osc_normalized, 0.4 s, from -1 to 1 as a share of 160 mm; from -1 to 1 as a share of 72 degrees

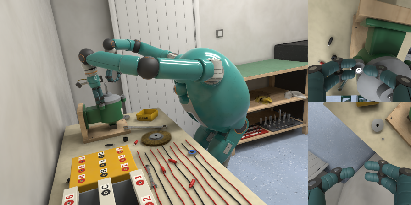R 487 -262 1015, -1 -1 -100, 72 70 -1, 17, tips 0 -18 129, 12 17 130, -12 16 131. L 612 72 986, -7 -11 -99, 9 -99 11, 13, tips 0 15 129, 12 -15 131, -12 -14 131. Base. Camera 631 1170 1282, -25 -92 -29, -95 29 -12

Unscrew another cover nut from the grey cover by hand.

[0.000, 0.000, 0.000, 0.000, 0.000, 0.000, 0.73, 0.000, 0.000, 0.000, 0.000, 0.000, 0.000, 0.000, 0.000, 0.000, -0.013, -0.028, 0.000, -0.040, -0.079, -0.685, 0.80, 0.000, 0.000, 0.000, 0.000, 0.000, 0.000, 0.000, 0.000, 0.000, 0.000, 0.000, 0.000]
